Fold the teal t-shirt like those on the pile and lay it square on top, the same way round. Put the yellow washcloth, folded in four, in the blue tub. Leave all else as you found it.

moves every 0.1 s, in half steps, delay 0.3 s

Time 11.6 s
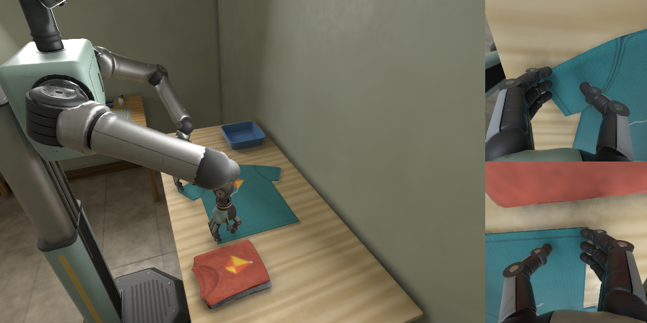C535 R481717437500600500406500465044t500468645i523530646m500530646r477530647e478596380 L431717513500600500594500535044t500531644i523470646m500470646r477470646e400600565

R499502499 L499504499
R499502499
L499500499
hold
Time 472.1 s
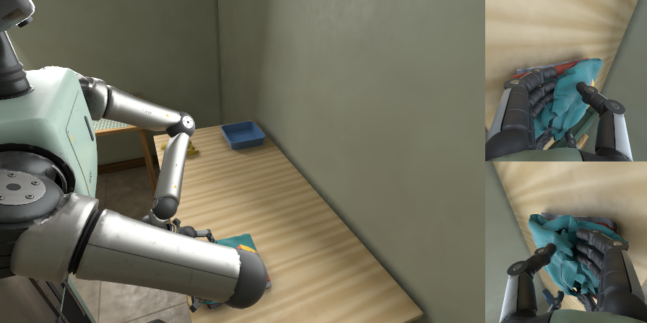C535 R480705374566570527434571478032t500475645i523525647m500525647r477524646e496612320 L468704410568570523565428526032t500526645i523477646m500476647r477475647e445610462

R503498503t500501500i500497499m500498500r500499500 L503496497t500498500i500501500m500502500r500502500
R503498503500502497500t500503499 L503498497t500497499
R503498503t500507498i500495498m500496499r500497499 L503498497t500494498i500502500m500503499r500504499
R503500500t500510497i500493498m500494498r500495499 L504498496t500497500m500503500r500503500
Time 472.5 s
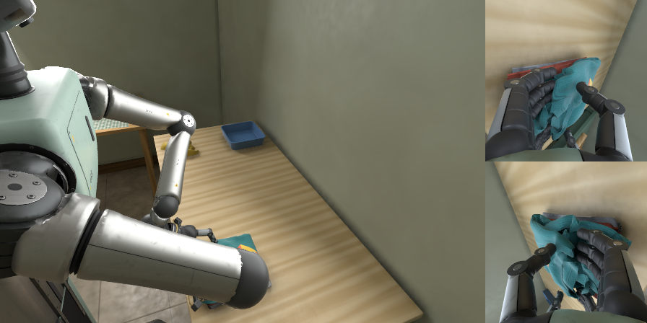C535 R481704375566570527434572478033t500475645i523526647m500526647r477524646e497611320 L469703410568570522564428527032t500526645i523477646m500476647r477475647e445610463

R503500500t500510497m500494498r500495499 L504500496t500499500i500499500m500501500r500501500
Ri500495499r500495499 L502502496t500497500i500502500m500502500r500502500
R494500500t500505499i500496500m500496500 L497502497t500499501m500502500r500503500
R493500498r500496500 L494502497t500497501i500506500m500505500r500506500
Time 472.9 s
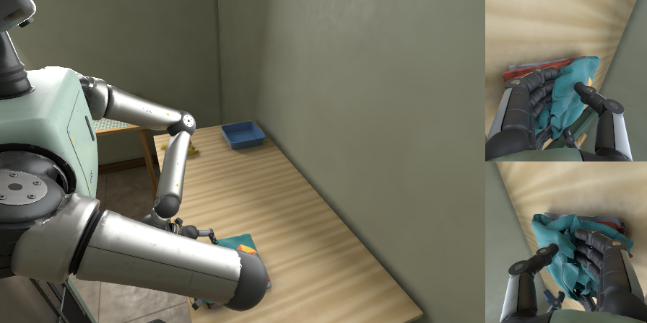C535 R482704375567569527434572479021t500482643i523520645m500521646r477521646e496612320 L470703409568570522564428527025t500522644i523478646m500479646r477478647e445610462

R492500497t500503500i500497500m500497500 L493502495t500496500i500504500
R493500498t500503500i500497500m500497500r500497500 L493502495t500495500i500504500m500505500r500505500
R494502497t500503500r500497500 L493502498t500495500i500504500m500505500r500505500
Rt500503500i500497500m500497500r500497500 L496500498t500495500i500504500m500505500r500505500
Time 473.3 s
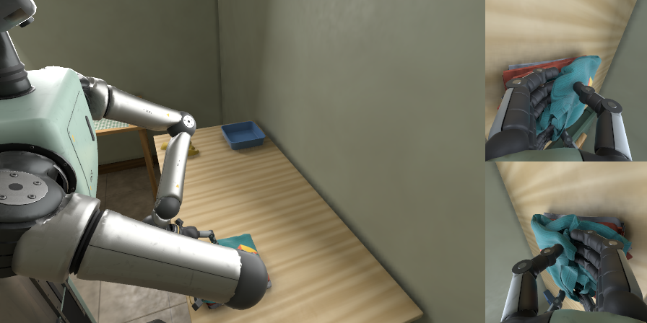C535 R481704375567569527434572479011t500487642i523515645m500517645r477517645e496612320 L470704409568570522564428527020t500520645i523481646m500482646r477482647e445611462

R497498500t500503500r500497500 Lt500495500i500504500m500505500r500505500
Rt500504499i500497499m500497499r500497499 Lt500495500i500504500m500505500r500506500
Ri500497500m500497499r500497499 Lt500495500i500504500m500505500r500506500
Rt500503499m500496499 Lt500495500i500504500m500505500r500506500
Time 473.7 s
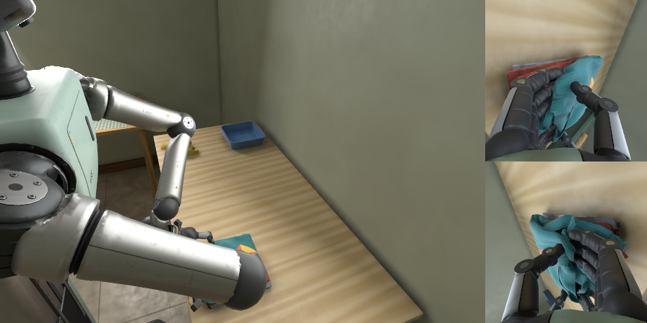C535 R481705375567569527434572479006t500490642i523512645m500514645r477514645e496612320 L469704408568569522564428527009t500514645i523486646m500488647r477487647e445611461

Rt500503499r500498500 Lt500495500i500504500m500505500r500506500
Rr500498500 Lt500495500i500504501m500506500r500506500
Rt500503499i500499499 Lt500494499i500504500m500507499r500506499
R496496498t500504499m500496499r500498500 L493496498t500498499i500505500m500503499
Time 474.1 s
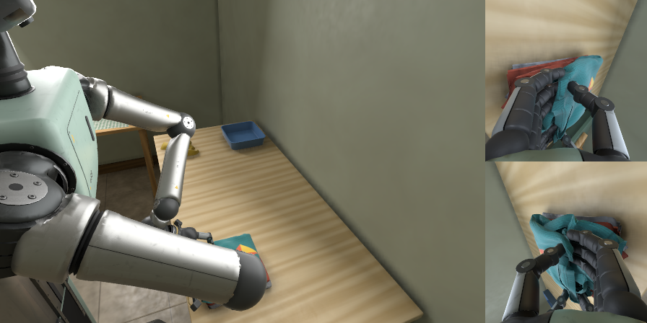C535 R480705375567569527434572479003t500492642i523510645m500513645r477511645e496613320 L469704408568570522564428527001t500510645i523490646m500492647r477493647e445611461

R493488495i500499500 L490490498501500499500i500506500
R490484495 L489486497i500505500r500501500
R489484494501498501500i500499500m500495499 L489484497t500494498i500501499m500506498r500501500
R489484494t500504499i500498500r500498500 L487484498t500490496i500501498m500508497r500503499
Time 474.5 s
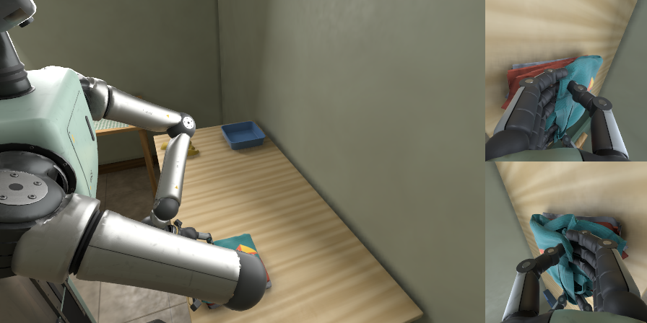C535 R480704375567569527434572479003t500492642i523509644m500513645r477510645e496613319 L469704408568570522564428527000t500510646i523495647m500492649r477499647e444612462

R490482495500500500500 L487484498t500486494i500502498m500510496r500505498
R490486495 L490488498
Rt500505498i500498500m500494499 Li500502499r500503498
Rr500498500 Li500502499m500512495
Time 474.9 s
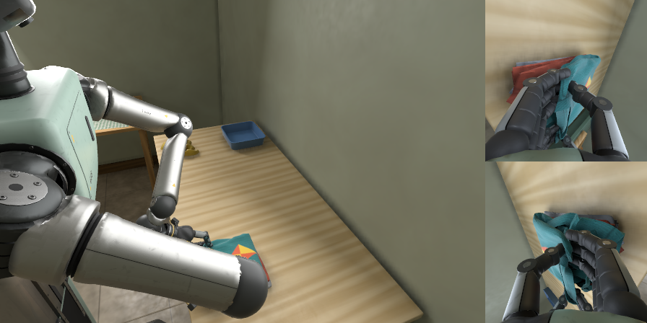C535 R478701374566569528434572478002t500492642i523508645m500513646r477509645e496613315 L466701408569569523564428526000t500509646i523498646m500492648r477501646e441614465

Rt500505498r500498499
Rt500506498m500493498
Ri500499500
hold
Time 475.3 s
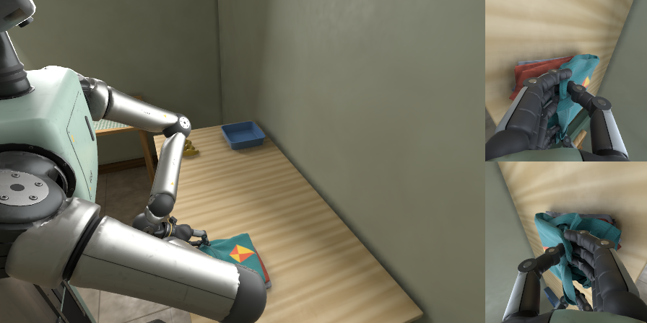C535 R478700374567569527434572478002t500493643i523506645m500512647r477507645e496614314 L466700408569569523564428526000t500507645i523500644m500490649r477504644e440614465

Rr500499500
R496498498r500498500 L496498498
R493496495i500499500 L492498497
R488496492 L486496494
R483496491t500506497m500492497 L480496494
R479496489 L476496492
R478498488 L476496492500500500500
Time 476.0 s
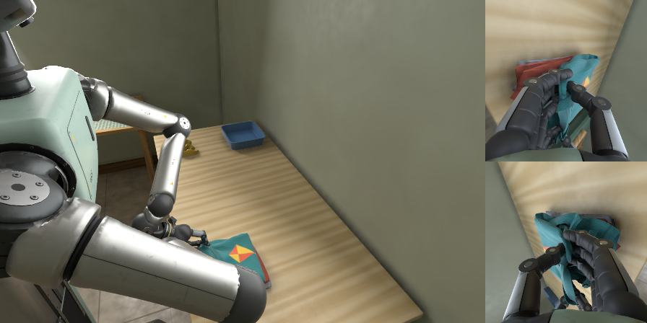C535 R476699373567569527434572478002t500493643i523505645m500513647r477506645e495615313 L465699407569569523564428526000t500507645i523500644m500490649r477504644e439615465

R478500488 L476500492
R479502489 L478502493
R481504491 L478504493
R481506491 L480506494
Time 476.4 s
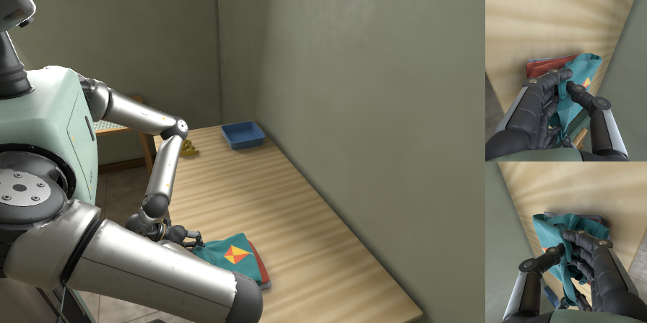C535 R472699371567569527434572478001t500493643i523505645m500513647r477506645e493617311 L460699406569569523564428526000t500507645i523500644m500490649r477504644e437618465

R485506492 L482508495
R489506494 L486506497
R492504494 L489504497
R494502497
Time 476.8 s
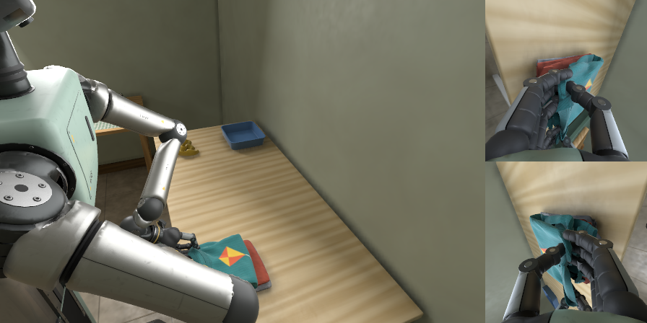C535 R469700369567569527434572479001t500493643i523505645m500513647r477506645e492619312 L456700404569569523564428526000t500507645i523501644m500490649r477504644e436620464

L499500499
hold
hold
hold
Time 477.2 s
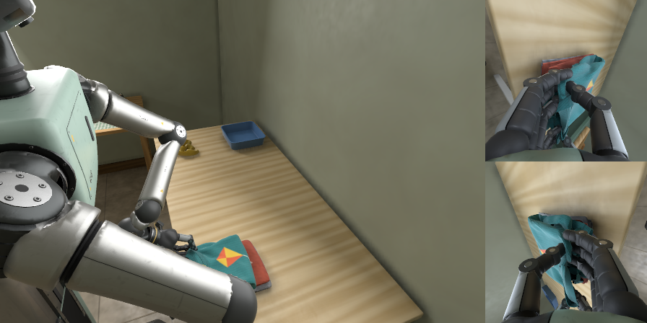C535 R468701368567569527434572478001t500493643i523505645m500513647r477506645e492620312 L455701404569569523564428526000t500507645i523501644m500490649r477504644e436620463

R499504499 L501502501
R500508500 L507506505
R501504501499500501500t500503499i500501500m500494498r500501500 L510506505
R504498502t500498501i500504501m500496499r500503501 L508504503499500501500
R507494502t500491502i500510502m500502500r500508502 L507500502t500493496i500498501m500509496r500497501
R507492502500500503500t500494501i500506501m500499499r500504501 L507498505t500496498i500496501m500507497r500494501
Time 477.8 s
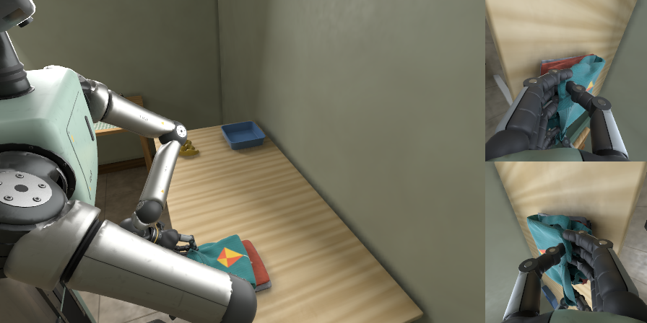C535 R468702368567569527434572478001t500493643i523505645m500513647r477506645e492619313 L456702405569569523564428526000t500507645i523501644m500490649r477504644e438619462

R504492502t500491501i500507501m500502499r500506501 L508494506501500501500t500503500i500491502m500501498r500488502
R500492500499500501500t500497501i500502500m500501500r500501500 L508492503500500503500t500501500i500495502m500505498r500492502
R497492500497500503500t500495500i500504500m500504500r500504500 L504490502t500504500i500494501m500502498r500492501
R496492498498500504500t500498500i500502500m500502500r500502500 L501490499500500503500i500498501m500503498r500497501
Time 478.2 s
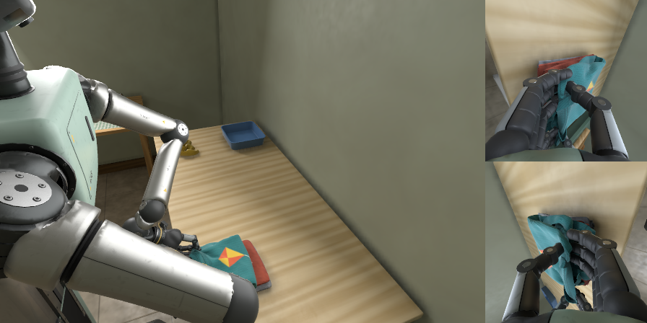C535 R470701369565571527433570478008t500487645i523512646m500513647r477512647e493618311 L458702405568570522565428526000t500507645i523498645m500490649r477500645e438618463

R494494497t500495500i500505500m500505500r500505500 L499492499498500504500t500506500i500495500m500499498r500495500
R493494498500500503500t500499500i500502500m500502500r500502500 L494492500498500504500t500503499i500498500m500500498r500499500
R492494500498500504500t500496500i500504500m500504500r500504500 L494492500498502504500t500505500i500495500m500496500r500496500
R493496498498500504500t500499500i500502500m500501500r500501500 L493494498t500501500i500498500m500497501r500498500
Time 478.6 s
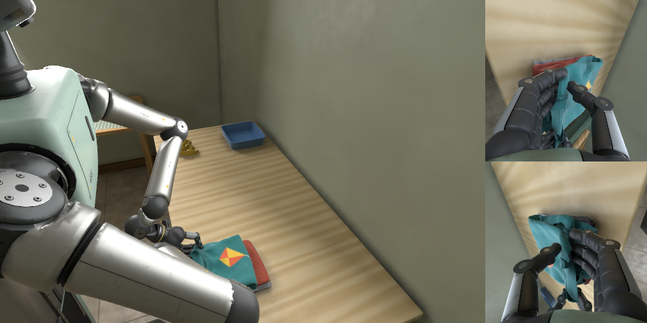C535 R469700369564573526431569477015t500483645i523515647m500515646r477515647e492618308 L459701406566572522566430527001t500511645i523492647m500491647r477492647e436618466

R493498498500500503500t500495500i500505500m500504500r500504500 L492496497497500503500t500504500i500495500m500494501r500495500
R493498498500500503500t500498500i500501500m500501500r500501500 L492498497498500504500t500501500i500498500m500497501r500497500
R493498498498500504500t500495500i500504500m500504500r500504500 L494498497498500504500t500504500i500495500m500495500r500495500
R493500498498500504500t500499500i500501500m500502500r500501500 L494498497498500504500t500501500i500498500m500498500r500498500
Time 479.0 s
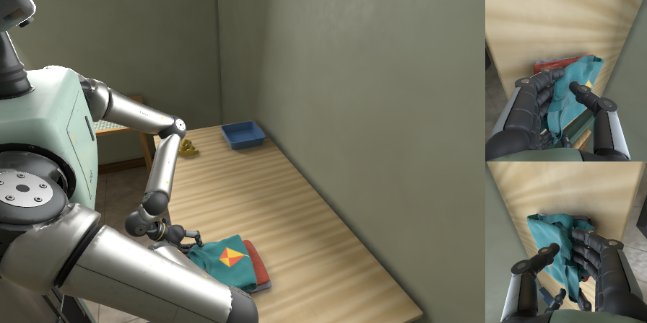C535 R468699369562575525429566476021t500480645i523519647m500519646r477519647e492619306 L458700406565574521568432527008t500515645i523488647m500489646r477489647e435617468

R493500498498500504500t500496500i500504500m500505500r500505500 L492498497t500504500i500495500m500496500r500496500
R493500498t500499500i500501500m500502500r500502500 L492498497500500503500t500502500i500499500m500499500r500499500
R493500495500500503500t500496500i500504500m500504500r500505500 L493498498498500504500t500505500i500496500m500496500r500496500
R493498498498500504500t500499500i500501500m500501500r500501500 L493500498498500504500t500502500i500499500m500499500r500499500
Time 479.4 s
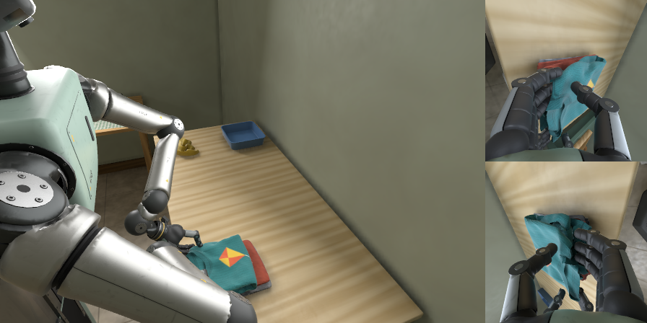C535 R467700368559577524427564476028t500476645i523522647m500522647r477522647e491620303 L457700405562576520571435528015t500517645i523484647m500484647r477484647e432618470

R494498500t500495500i500504500m500504500r500504500 L493500498498500504500t500504500i500496500m500496500r500495500
R493500498500500503500t500499500i500501500m500501500r500501500 L494500497498500504500t500501500i500499500m500498500r500498500
R494500497498500504500t500496500i500504500m500504500r500504500 L494500497t500504500i500495500m500495500r500495500
R496500498t500499500i500501500m500501500r500501500 L494500497497500503500t500501500i500499500m500499500r500499500
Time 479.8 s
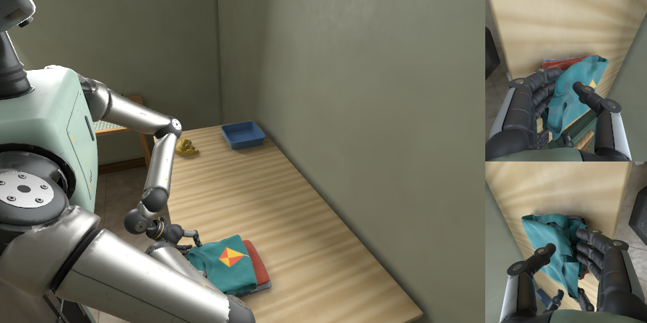C535 R466700368557579523425562475034t500474645i523525647m500525647r477525647e490621301 L456700405560578519573437528021t500521645i523481647m500481647r477482647e430619471

R496502498500500503500t500496500i500504500m500504500r500504500 L494500497498500504500t500504500i500496500m500496500r500496500
R494502500500500503500t500499500i500501500m500501500r500501500 L496500498498500504500t500502500i500499500m500499500r500499500
R496502501498498504500t500496500i500504500m500504500r500504500 L494502500498500504500t500505500i500496500m500496500r500496500
R496502501t500499500i500501500m500501500r500501500 L497502500t500501500i500499500m500499500r500499500
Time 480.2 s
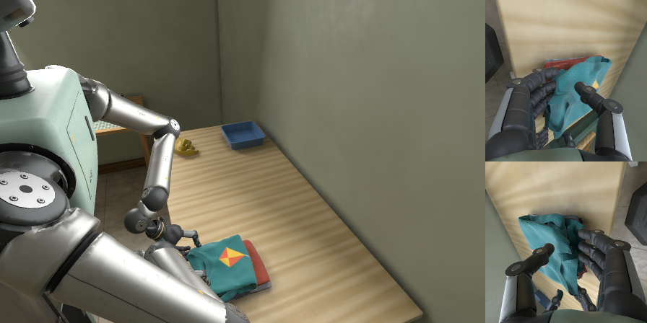C535 R465700368555580523424560475039t500471645i523528647m500528647r477528647e490621300 L455700404558580518574440529027t500523645i523478647m500478647r477478647e428620472

R497504500498500504500t500495500i500504500m500504500r500504500 L499506499500500503500t500504500i500496500m500496500r500496500
R496508498t500499500i500501500m500501500r500501500 L500508500498500504500t500501500i500499500m500499500r500499500
R496510498499500501500t500496500i500504500m500504500r500504500 L497510500498500504500t500504500i500496500m500496500r500496500
R497510500498500504500t500499500i500501500m500501500r500501500 L497512500498502504500t500501500i500499500m500499500r500499500
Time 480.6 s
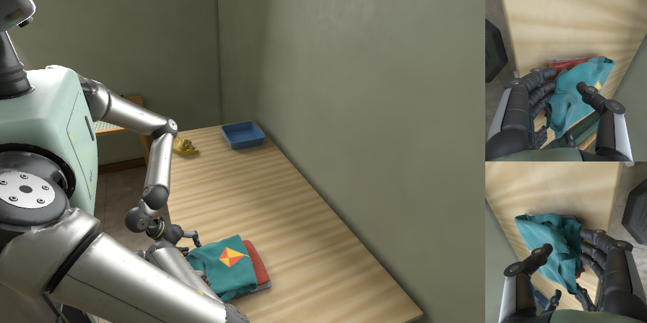C535 R464701368553582523423558474045t500468645i523530647m500531647r477531647e489621299 L454701404555581517576442530033t500526645i523475647m500475647r477475647e426621473

R499512501t500495500i500504500m500504500r500504500 L499512499t500504500i500496500m500496500r500496500
R497512500500500503500t500493500i500507500m500506500r500506500 L500512500497500503500t500507500i500493500m500494500r500494500
Rt500492500i500508500m500507500r500507500 Lt500510500i500490500m500490500r500491500
R497502500 L500502500t500512500i500489500m500489500r500489500
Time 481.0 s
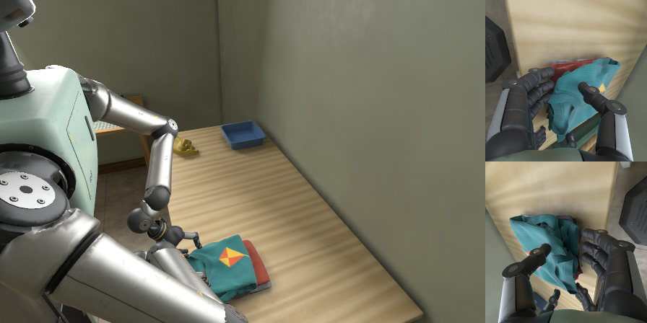C535 R464703368551583521421555473050t500466645i523533647m500533647r477533647e489621300 L454703404553583516578445530039t500529645i523473647m500472647r477472647e428620472

Rm500503500
hold
R499498499
hold
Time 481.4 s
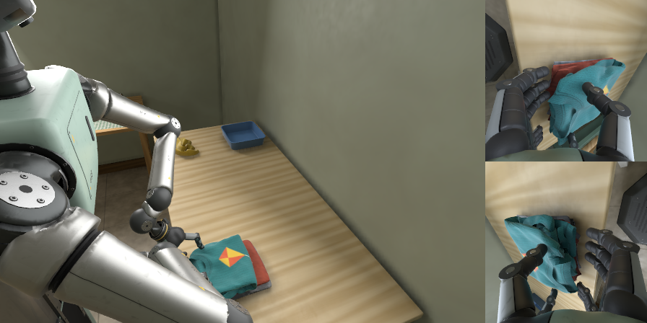C535 R464705368550584521420554473063t500459645i523540647m500540647r477540647e490621301 L455705404552584515578446531059t500539645i523462647m500462647r477462647e429619472

hold
L499500499501500499500
R500500500500500497500i500499500 L501500499503500497500t500499500
R500502500500500494500 L503500497502500496500
R500502500502500496500 L503502497502500496500i500501500m500501500r500501500
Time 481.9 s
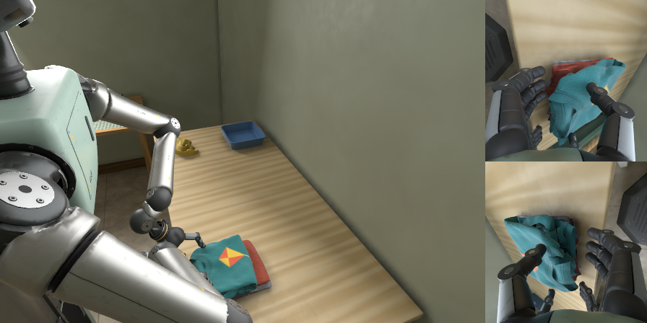C535 R464705368550584521420554473065t500458645i523541647m500540647r477540647e490621301 L455705404552584515578446531065t500543645i523460647m500460647r477459647e429619472

R500502500502500496500 L504502499502500496500
R503502503502500496500t500501500m500499500 L503502500502500496500
R501502501502500496500 L506502500502500496500
R504502502502500496500 L508502500502498496500
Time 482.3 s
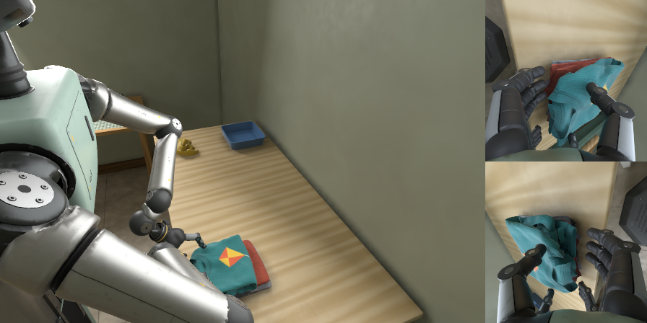C535 R464705368552582522422557474065t500458645i523540647m500540647r477540647e491620304 L455705404554582517577443530064t500542645i523460647m500460647r477460647e432618470

R503502500502500496500 L507504499503498497500t500499500r500501500
R504502502i500499500m500499500r500499500 L506504500503500497500i500501500m500501500
R504502502500500497500t500503500 L506504500502500496500
R504502502500500497500t500501500 L508504500t500492499i500504500m500504500r500504500
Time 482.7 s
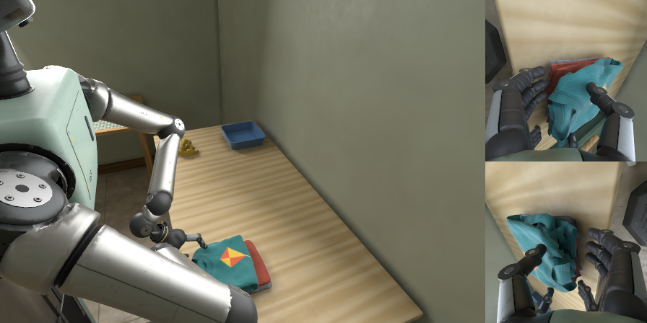C535 R465706368555580523424559474064t500458645i523540647m500540647r477540647e492619308 L457706404556581518575441530064t500542645i523460647m500460647r477460647e434618468

R504504502500500497500t500503500i500496500m500497500r500496500 L511504500
R506504503t500504500i500498500r500498500 L511504500t500494499
R508504503501500499500t500501500i500499500m500499500r500499500 L510504502501500499500t500495499i500504499m500504499r500505499
R508504503t500503500i500497500m500497500r500497500 L510504502t500496500i500505500m500505500r500505500
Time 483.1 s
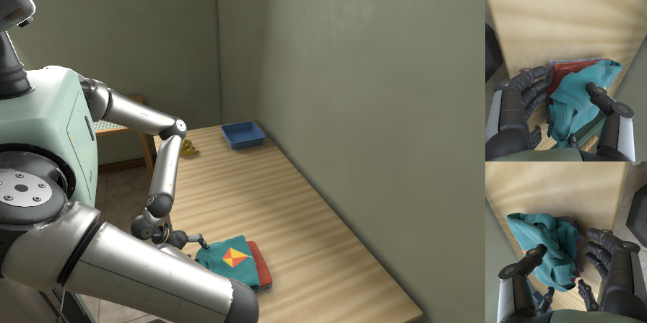C535 R467707369557579523425561475062t500460645i523540647m500539647r477540647e492618310 L459707404558579519574439529058t500538645i523462647m500462647r477461647e437617466

R510504505t500505500i500495500m500495500r500495500 L510504502t500496500i500504500m500504500
R508504503t500506500i500494500m500494500r500494500 L510504502500500497500t500496500i500504500m500504500r500504500
R508504503500500497500i500492500m500492500r500492500 L507504502t500496500i500504500m500504500r500504500
R508504503t500506500 L507504502502500496500t500496500r500504500
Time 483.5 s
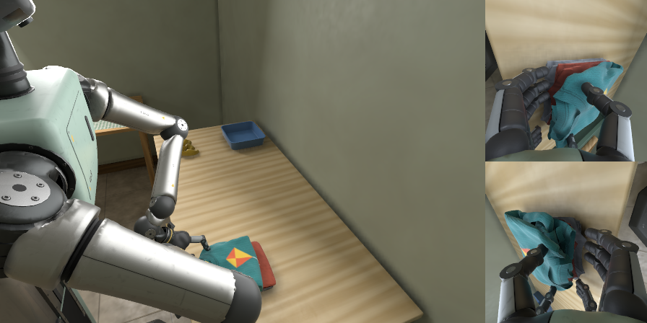C535 R468708370557578524426562475057t500462645i523537647m500537647r477537647e494616313 L461708405558579519574439529048t500533644i523467647m500467647r477466646e438616465

R507504505502500496500t500508500i500493500m500493500r500492500 L506506500502498496500t500496500i500503500m500503500r500504500
R507506502t500511500i500494500m500495500 L506506503502498496500i500503499m500503499r500504500
R504504502t500506500i500494500m500495500r500494500 Lt500497499i500504499m500504499r500504500
Rt500506500i500494500m500495500r500494500 L500500500501500499500t500497500r500504500
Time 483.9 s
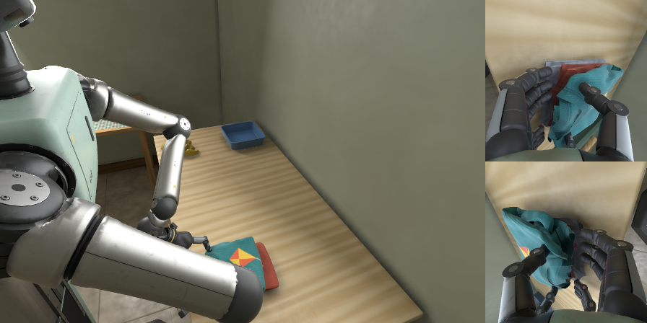C535 R471709371559577524427563475043t500468645i523529647m500529647r477529647e494615316 L463709405560578519572437528040t500529644i523471647m500471647r477470646e441615463

Rt500504498i500498499m500498499r500498499
Rt500509497i500496499m500496499r500496499 L499498499t500497500i500502500m500502500r500503500
Rt500507498 Li500502500m500502500r500503500
Lt500498500r500504500
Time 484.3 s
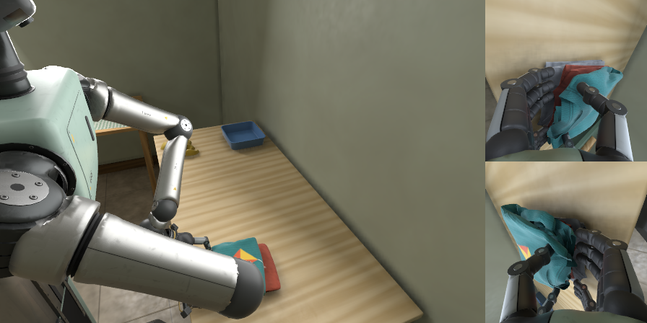C535 R472710371559577524427564475030t500475646i523522647m500523647r477522647e495615317 L464710405561577520571436528033t500525644i523474646m500474646r477473646e442615462

Lt500498499i500502500m500502500
Rt500503500m500498500r500498500 Li500502500m500502500
Ri500499500 Lt500498499i500502500m500502500r500503499
Rm500498500 Lt500498500
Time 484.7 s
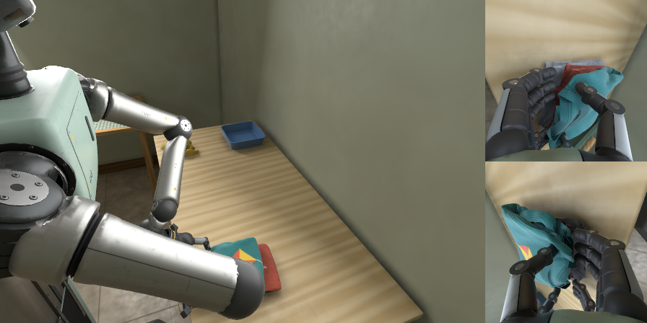C535 R472710371559577524427564475021t500481644i523519646m500520646r477520646e495615317 L464710405561577520571436528027t500522643i523477646m500477646r477476646e442615462

Rt500503500i500498500r500497500 Li500501500m500501500
Rt500502500i500499500r500498500 Lr500502500
Rt500501500 Li500501500m500501500r500502500
Rt500501500m500498500r500498499 Lt500499500i500501500m500501500r500502500
Rm500499500 Li500501500m500501500r500502500
Lt500499500i500501500m500501500r500502500
Rt500501500r500499500 Lt500499500i500501500m500501500r500502500
Rt500499500
R500496500i500501500r500501500 L500496500
R503488500500500503500t500495500i500505500m500504500r500505500 L499488499499500501500t500504501i500497501m500497501r500498500
R500478500500500506500t500497500i500503500m500502500r500503500 L494478497497502506500t500506501i500496501m500496501
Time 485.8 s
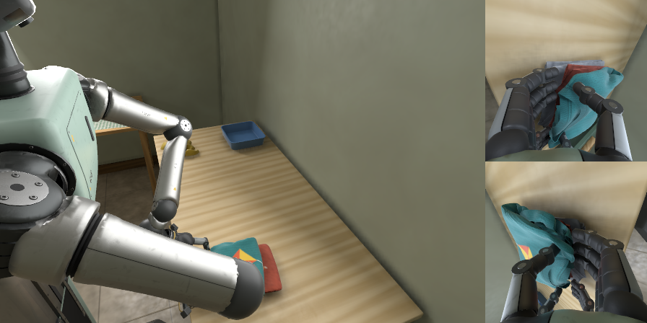C535 R472710371559577524427564475019t500482645i523518646m500519646r477517646e495615317 L464710405561577520571436528022t500519643i523480645m500480645r477478646e442615462

R493470495498500507500t500493500i500506500m500505500r500506500 L487472495497502508500t500510502i500492501m500492501r500493501
R482466492497500508500t500497500i500502500m500502500r500502500 L480468494497500508500t500505501i500497500m500497500r500498500
R472466488497500508500t500494500i500505500m500505500r500505500 L473466492497500508500t500506501i500495500m500495500r500495500
R474466486498500507500t500497500i500502500m500502500r500502500 L472466493497500508500t500503500i500498500m500498500r500498500
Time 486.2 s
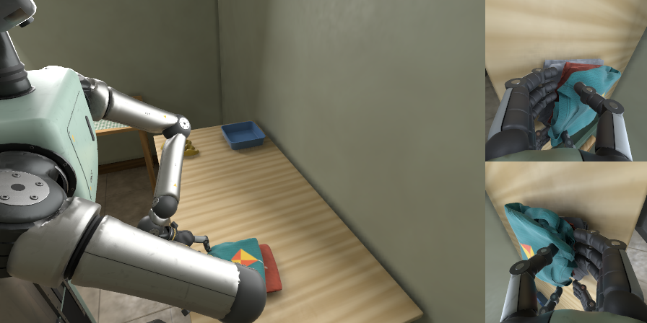C535 R472706371556579524425561475026t500478645i523521646m500522646r477521646e495615311 L463706405558579518574439529030t500524644i523476646m500476646r477476646e437616467

R483462491498500507500t500494500i500505500m500505500r500505500 L480464499495500507500t500506500i500495500m500495500r500495500
R495458494497500508500t500497500i500502500m500502500r500503500 L490460504495500507500t500503500i500498500m500498500r500498500
R502456493497500508500t500495500i500505500m500505500r500505500 L494456505497500508500t500503500i500497500m500497500r500497500
R506454489498498507500t500499500i500501500m500501500r500501500 L494456508498500507500t500499500i500501500m500501500r500501500
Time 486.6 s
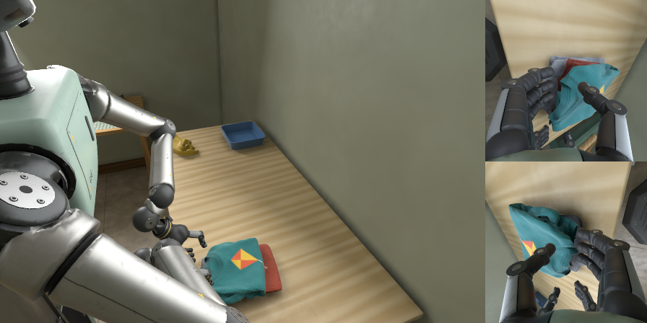C535 R467698369551583522421555474035t500473645i523526646m500526646r477525646e487622293 L458699404553584516578445531040t500529645i523472646m500472646r477472647e420623475

R508456488498498507500 L494456508498500507500t500499500
R509460492498500507500t500503500i500498500m500498500r500498500 L498458504495500507500t500497500i500503500m500503500r500503500
R510466493500504508500t500504499i500499500r500499500 L501466504495498507500i500501500m500501500r500501500
R516470491500506508500t500501500i500500501m500499500 L508472503495494507500t500499500
